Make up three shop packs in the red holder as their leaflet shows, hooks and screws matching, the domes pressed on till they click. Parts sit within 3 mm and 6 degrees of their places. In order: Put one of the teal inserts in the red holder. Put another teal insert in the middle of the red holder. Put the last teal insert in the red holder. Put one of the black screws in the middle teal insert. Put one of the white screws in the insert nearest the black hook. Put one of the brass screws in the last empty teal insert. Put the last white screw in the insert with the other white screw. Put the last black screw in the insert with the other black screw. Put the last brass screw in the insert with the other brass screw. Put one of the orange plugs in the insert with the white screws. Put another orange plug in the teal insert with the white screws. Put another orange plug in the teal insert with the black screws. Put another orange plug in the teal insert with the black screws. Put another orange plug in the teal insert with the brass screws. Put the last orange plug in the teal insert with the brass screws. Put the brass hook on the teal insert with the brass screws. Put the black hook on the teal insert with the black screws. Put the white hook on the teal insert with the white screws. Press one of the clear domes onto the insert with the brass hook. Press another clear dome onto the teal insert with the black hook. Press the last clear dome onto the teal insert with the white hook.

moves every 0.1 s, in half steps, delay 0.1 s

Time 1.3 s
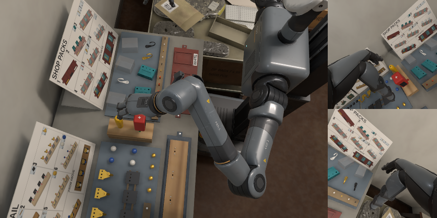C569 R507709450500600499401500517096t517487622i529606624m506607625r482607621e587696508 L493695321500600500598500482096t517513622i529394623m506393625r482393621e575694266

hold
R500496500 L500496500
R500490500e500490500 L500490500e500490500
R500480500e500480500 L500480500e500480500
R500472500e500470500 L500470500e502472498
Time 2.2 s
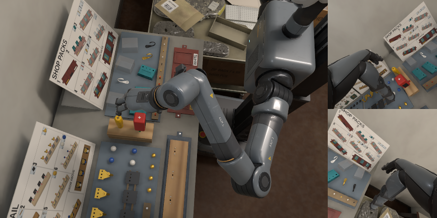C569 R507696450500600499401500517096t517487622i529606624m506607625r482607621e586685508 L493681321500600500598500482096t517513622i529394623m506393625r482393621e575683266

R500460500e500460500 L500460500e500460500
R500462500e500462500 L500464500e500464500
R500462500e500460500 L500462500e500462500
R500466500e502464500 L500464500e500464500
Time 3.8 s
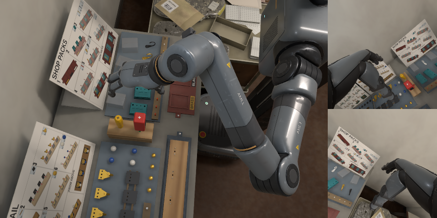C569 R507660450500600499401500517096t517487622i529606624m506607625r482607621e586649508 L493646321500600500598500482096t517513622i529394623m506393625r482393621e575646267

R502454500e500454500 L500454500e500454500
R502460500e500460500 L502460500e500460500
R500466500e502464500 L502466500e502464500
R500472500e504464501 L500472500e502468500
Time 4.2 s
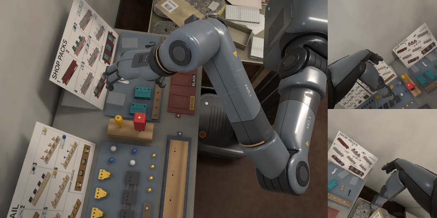C569 R507651450500600499401500517096t517487622i529606624m506607625r482607621e586639508 L493637321500600500598500482096t517513622i529394623m506393625r482393621e575637266

R500482500e502476502 L500482500e498478500
R500492500 L500492502e500492500
hold
hold
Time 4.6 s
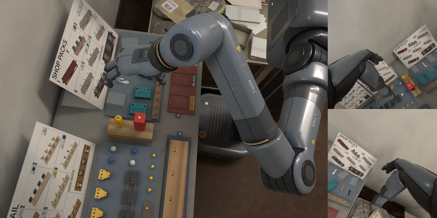C569 R507649450500600499401500517096t517487622i529606623m506607625r482607621e586636508 L493635322500600500598500482096t517513622i529394623m506393625r482393621e575634266

hold
hold
hold
B501500506
B503500518
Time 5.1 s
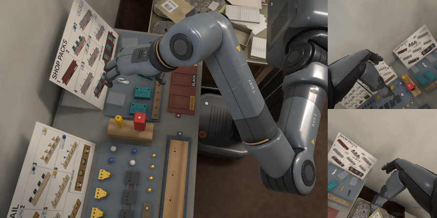C569 R506649449500600499401500516096t517487622i529606623m506607625r482607621e586636508 L494635320500600500599500483096t517513622i529394623m506393625r482393621e575634266

B505500533
L499500494 B507500547
R497500492 B510501558
L500502494 B511501566
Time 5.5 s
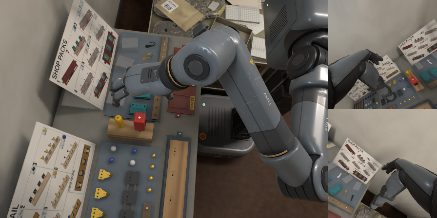C569 R496649433500600499400500504096t517487622i529606623m506607625r482607621e567636501 L500634304500600500600500496096t517513622i529394623m506393625r482393621e589635260

R498500496 L500502496 B511501570
L502500498 B512501571
B512501570
B511501567
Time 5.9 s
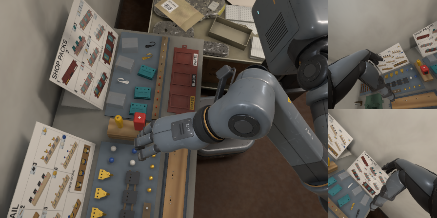C569 R483649399500600499402500479096t517487622i529606623m506607625r482607621e538636484 L518635274500600500598500520096t517513622i529394623m506393625r482393621e612635254

B510501559
B508501549
L499500502 B506500536
R503498505 B504500523
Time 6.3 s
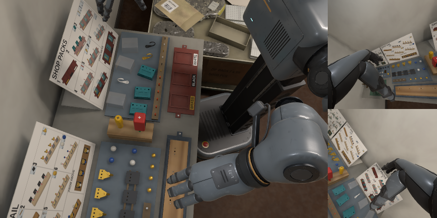C569 R479649379500600499406500467096t517487622i529606623m506607625r482607621e520636469 L530635260500600500595500533096t517513622i529394623m506393625r482393621e629635253

R502498507 L500496506
R499500508 L497496507
hold
hold
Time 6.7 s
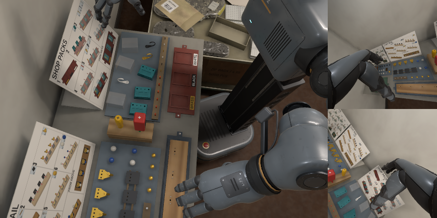C569 R479649378500600499406500465096t517487622i529606623m506607625r482607621e518636468 L531635260500600500594500534096t517513622i529394623m506393625r482393621e630634253

L501500498
hold
hold
hold
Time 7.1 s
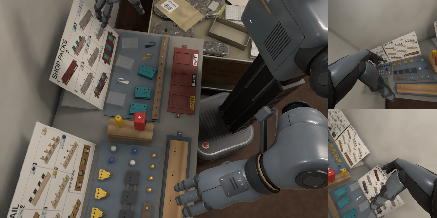C569 R479649378500600499406500465096t517487622i529606623m506607625r482607621e518636468 L531635259500600500594500534096t517513622i529394623m506393625r482393621e630634253

hold
hold
Rr501492501
Rr503463497
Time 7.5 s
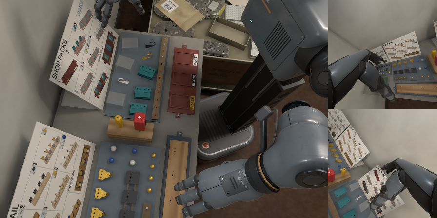C569 R479649378500600499406500465096t517487622i529606623m506607625r483601622e518636468 L531635260500600500594500534096t517513622i529394623m506393625r482393621e630634253

Rr505438472
Rr504447451
Rr502473455
Rr500494476
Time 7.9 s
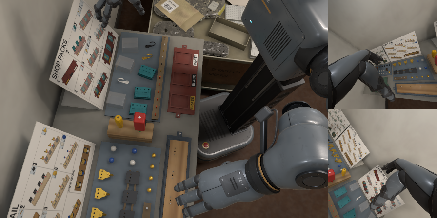C569 R479649378500600499406500465096t517487622i529606623m506607625r487541578e518636468 L531635260500600500594500534096t517513622i529394623m506393625r482393621e630634253

hold
Rr500500495
R501500498r500501496
R504504495496500499500
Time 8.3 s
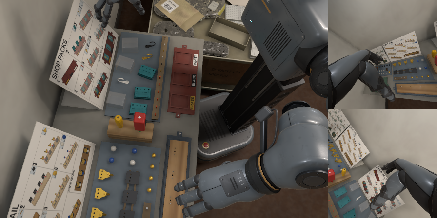C569 R479649378500600499406500465096t517487622i529606623m506607625r487540568e518636468 L531635260500600500594500534096t517513622i529394623m506393625r482393621e630634253

R511508487489502494500
R519512477481502487500e503508503
R525516467475504482500e504508506
R533518457468508477500e505514508
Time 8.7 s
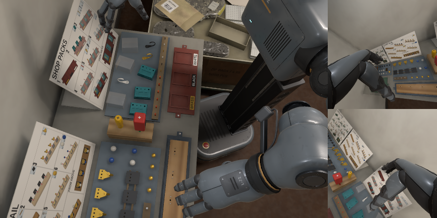C569 R483652372509599486406504467096t517487622i529606623m506607625r487541567e519638468 L531635260500600500594500534096t517513622i529394623m506393625r482393621e630634253

R544520450461510468500e508518512
R553516445453512459500e511518511
R558508443450518451500e511522511
R561498444446522439500e514524514
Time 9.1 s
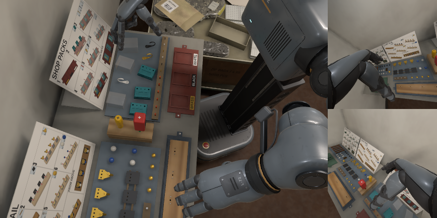C569 R495654359533582453406522473096t517487622i529606623m506607625r487541567e521642470 L531635259500600500594500534096t517513622i529394623m506393625r482393621e630634253

R561488444444528428500e516526519
R553474449442534416500e519528518
R542464456441538406500e522530521
R525456467444542394500e523528519
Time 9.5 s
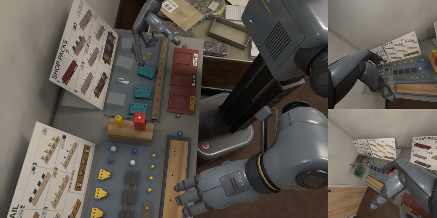C569 R507647346551525418428565475096t517487622i529606623m506607625r487541567e524648474 L531635260500600500594500534096t517513622i529394623m506393625r482393621e630634253

R501454479447546384500e525530520
R478460492449548374500e527532519
R456474505452550367500e531534520
R435494519454550361500e533530521
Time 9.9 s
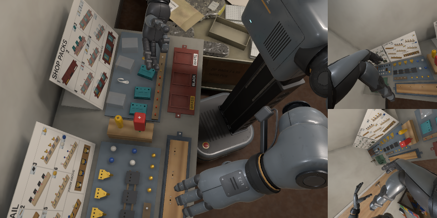C569 R502636344506458409496591458096t517487622i529606623m506607625r487541567e530654478 L531635260500600500594500534096t517513622i529394623m506393625r482393621e630634253

R420520532455552357500
R411550544456552355500
R414580553458554356500
R424606561459556359500
